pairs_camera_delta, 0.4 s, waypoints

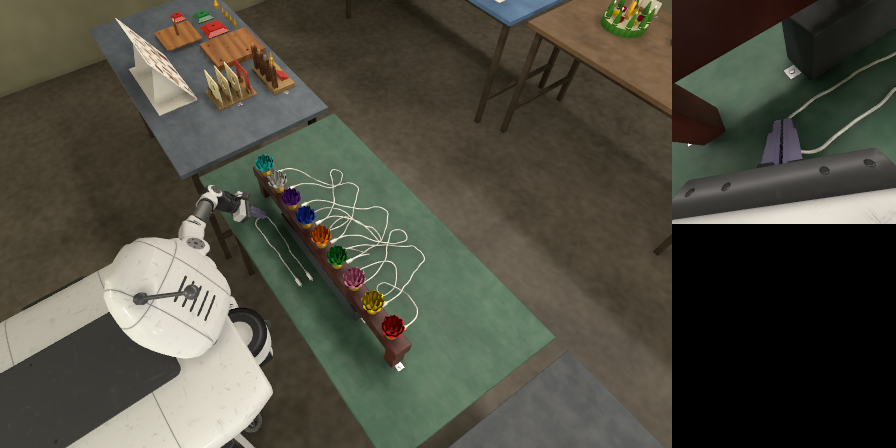R -285 -36 1775, 72 28 64, 19 80 -56, 1. Base. Camera 2248, -2 -57 -82

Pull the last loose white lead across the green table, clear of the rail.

position x=+3 y=-3 z=-5 rotation rx=-0.1 ry=-0.3 rz=+0.2 grip=-1 | base forward=+0 left=+0 turn_left=+0.0
